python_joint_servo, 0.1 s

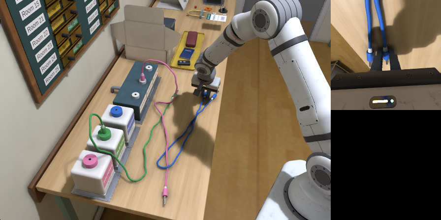R joints 24 45 101 -37 27 84, 578 -300 15, 8 -33 -94, 97 23 0, 14. Torso joints 484. Camera 173 573 825, 42 -59 -69, -81 -59 1
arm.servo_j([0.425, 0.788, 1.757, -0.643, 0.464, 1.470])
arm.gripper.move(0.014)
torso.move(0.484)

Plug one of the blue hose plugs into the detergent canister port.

arm.servo_j([0.429, 0.764, 1.755, -0.586, 0.484, 1.409])
arm.gripper.move(0.000)
